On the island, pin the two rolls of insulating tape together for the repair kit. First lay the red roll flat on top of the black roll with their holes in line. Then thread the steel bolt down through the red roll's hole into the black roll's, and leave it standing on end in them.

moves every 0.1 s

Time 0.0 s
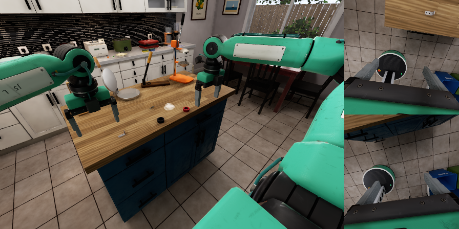C536 R534584388499600500580501560110e609529333 L435585345500600500580500560110e381543270

R500499498500500500462 L500499498
R505501499501501500500
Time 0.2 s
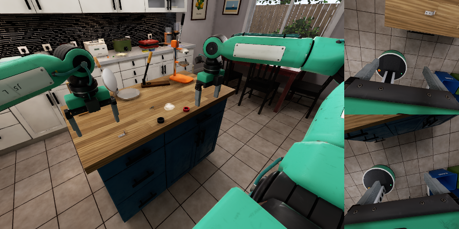C536 R534584388499600500580500560097e609529333 L435585345500600500580500560110e381543270

R512505500501503501500
R520511501502505502500
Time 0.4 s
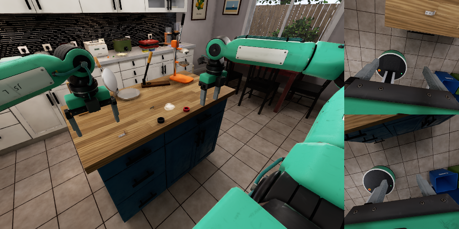C536 R537586389498600501582501558072e612532332 L435585345500600500580500560110e381543271

R527515504503506502500
R530517506504507502500e519528489
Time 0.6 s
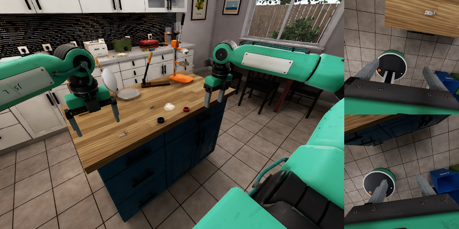C536 R543590390496600503584501554072e616541330 L435584345500600500580500560110e381543271

R533522511504509502500e515508484
R537527518505511502500e513498482
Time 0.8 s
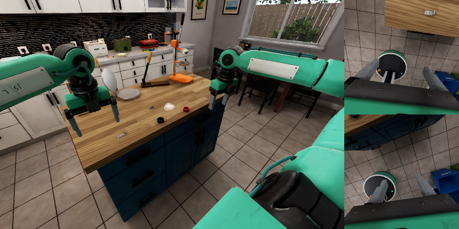C536 R550595393495600507588501548072e620543326 L435585345500600500580500560110e380543270

R533532529506512502500e507507493
R521534541506512502500
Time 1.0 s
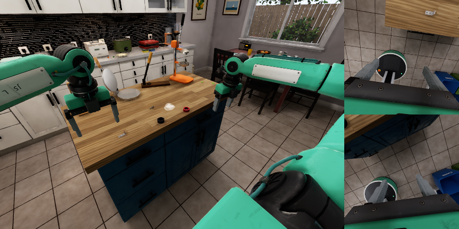C536 R555600399494599511591501542072e622543324 L435585345500600500580500560110e380543271

R506531546506511501500
R494524543505510501500
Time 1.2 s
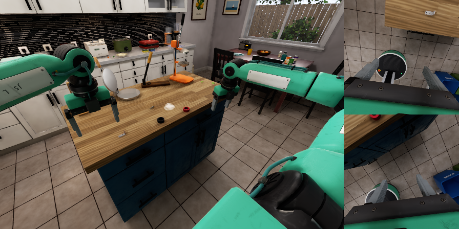C536 R557608411494599516595500533072e620551328 L435585346500600500580500560110e380543271

R488517538505510501500e479588531 L499499499
R482515539506511501500e465587533
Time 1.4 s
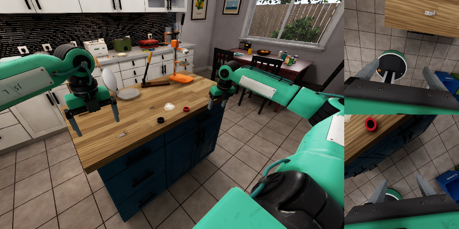C536 R555612419494598519597501526072e617569334 L435585345500600500580500560110e380543270

R472514544507512501500
R464515547507512501500
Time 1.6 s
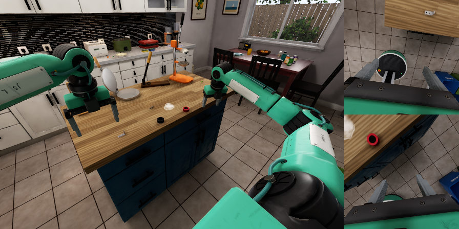C536 R548615429495597524599501517072e608584342 L434584345500600500580500560110e380543270

R459514548507513501500 L499500499
R458514545507513500500
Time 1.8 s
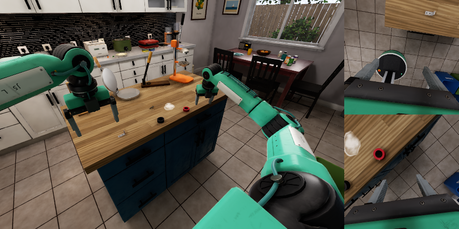C536 R540618440497596529600501508072e596593349 L435584345500600500580500560110e381543270

R458515543507513500500 L501499498
R460519539507512500500
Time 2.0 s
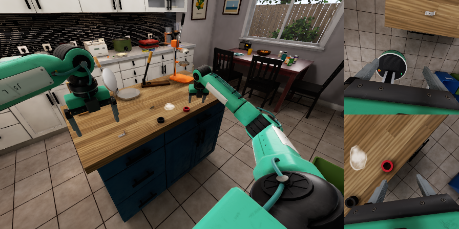C536 R532621449500594533600500499072e584597354 L435584345500600500580500560110e381543270

R462524535507512500500
R471525525506510499500 L500499498
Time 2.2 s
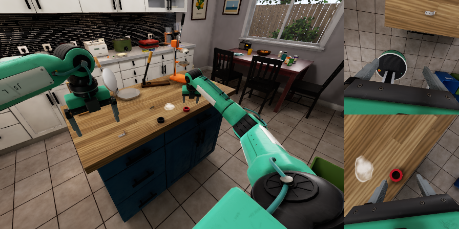C536 R524627457503593537600500491072e573599358 L435584345500600500580500560110e381542270

R483522513505507499500
R494514503503504500500
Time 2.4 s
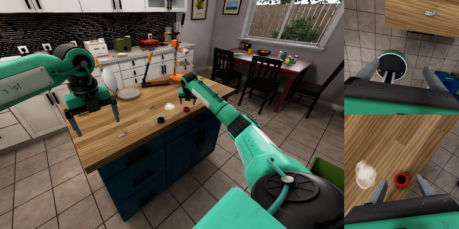C536 R522631459506591540599499487072e568601359 L435584345500600500580500560110e381542270

R499506499
hold
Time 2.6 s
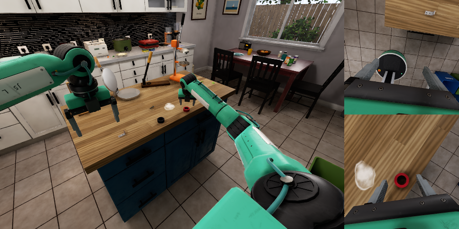C536 R522632459506591540599500486072e567602359 L435584345500600500580500560110e381542270

hold
hold
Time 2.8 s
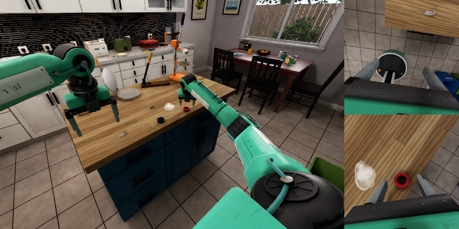C536 R522632459506591540599500486072e567602359 L435584345500600500580500560110e381542270

hold
hold
R500497497
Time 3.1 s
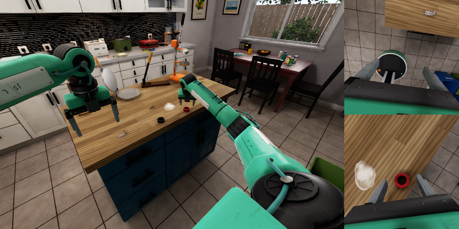C536 R522632459506591540599500486072e567602359 L435584345500600500580500560110e381542270

hold
R500497497
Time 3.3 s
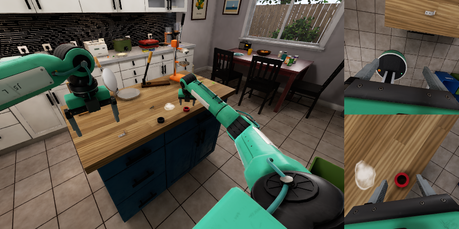C536 R522632459506591540599500486072e567602359 L435584345500600500580500560110e381542270

hold
hold
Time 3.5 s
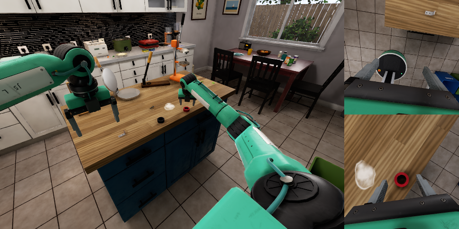C536 R522632459506591540599500486072e568602359 L435584345500600500580500560110e381542270

R500506500
R499514501
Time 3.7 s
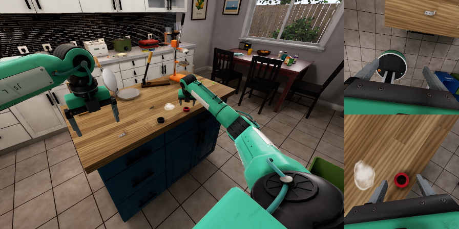C536 R522634459506591540599500486072e567603359 L435584345500600500580500560110e381542270

R499518501
R499517500
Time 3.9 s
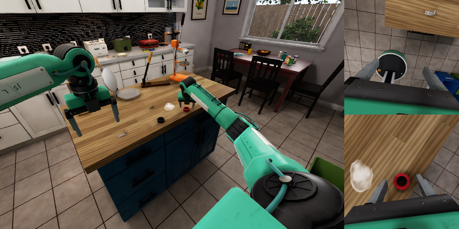C536 R521638460506591540599500486072e567604358 L435584345500600500580500560110e381542270

R499513499
R500508498
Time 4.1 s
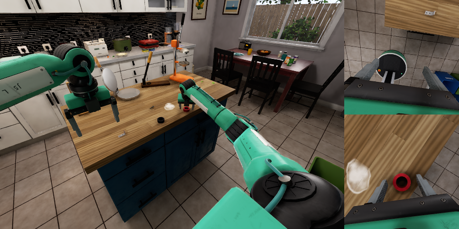C536 R521641460506591540599500486072e566605358 L435584345500600500580500560110e381542270

hold
hold
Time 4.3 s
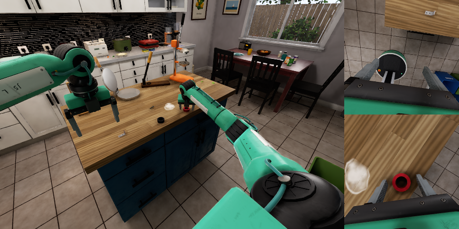C536 R521641460506591540599500486072e566606358 L435584345500600500580500560110e381542270

R500498499500500500463
hold
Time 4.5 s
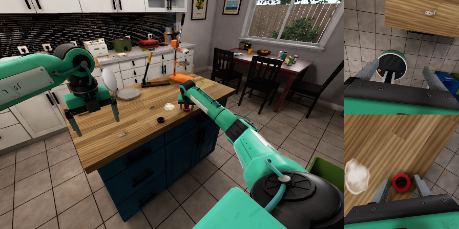C536 R521641460506591540599500486051e566605358 L435584345500600500580500560110e381542270

hold
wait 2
R499498498500500500491
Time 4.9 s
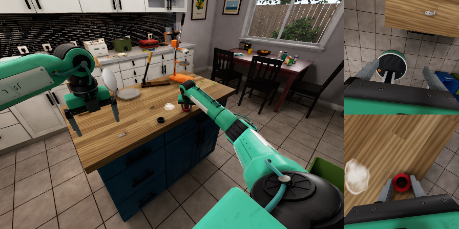C536 R521641460506591540599500486043e566605358 L435584345500600500580500560110e381542270

hold
hold
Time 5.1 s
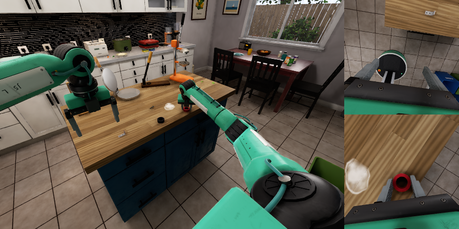C536 R521641460506592540599500486043e566605358 L435584345500600500580500560110e381542270

hold
R498491497
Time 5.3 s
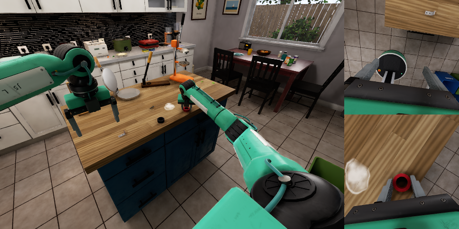C536 R521641460506592540599500486043e566605358 L435584345500600500580500560110e381542270

R494482494e499492503
R482474485501497500500
